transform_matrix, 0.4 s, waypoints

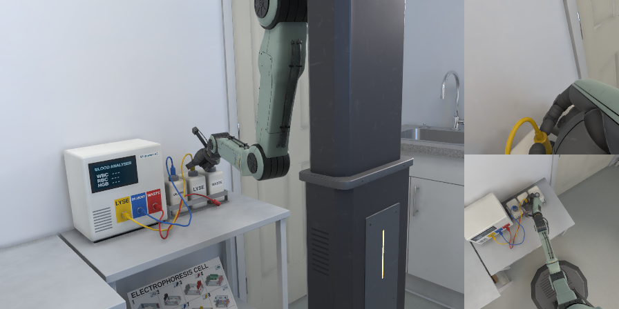R 739 -141 169, 70 37 -61, 45 -89 -2, 6, tips 27 39 128, 25 74 130, 8 54 75, -14 52 67. Base. Camera -609 738 550, 76 -62 -21, -64 -77 -5
matrix: 0.553 0.453 0.699 0.739 0.266 -0.891 0.367 -0.141 0.789 -0.017 -0.614 0.169; gripper: 0.006; thumb: 0.027 0.039 0.128; index: 0.025 0.074 0.130; middle: 0.008 0.054 0.075; ring: -0.014 0.052 0.067
base: 0.000 0.000 0.000

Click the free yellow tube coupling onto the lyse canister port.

matrix: 0.551 0.453 0.701 0.740 0.264 -0.891 0.369 -0.140 0.792 -0.018 -0.610 0.170; gripper: 0.013; thumb: 0.028 0.033 0.128; index: 0.024 0.077 0.129; ring: -0.014 0.052 0.068
